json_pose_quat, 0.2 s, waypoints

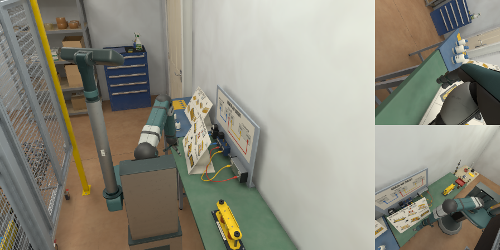R 580 -246 66, 5 -41 -91, 100 6 3, 96, tips 15 -12 123, 24 106 124, 6 106 125. Base. Camera -968 7 1234, 84 -18 -52, -21 -98 0
{"arm": {"position": [0.580, -0.246, 0.066], "rotation": [0.163, 0.672, 0.710, -0.136], "gripper": 0.096, "thumb": [0.015, -0.012, 0.123], "index": [0.024, 0.106, 0.124], "middle": [0.006, 0.106, 0.125]}, "base": [0.000, 0.000, 0.000]}

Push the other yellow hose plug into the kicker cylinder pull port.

{"arm": {"position": [0.582, -0.230, 0.106], "rotation": [0.195, 0.660, 0.715, -0.127]}}
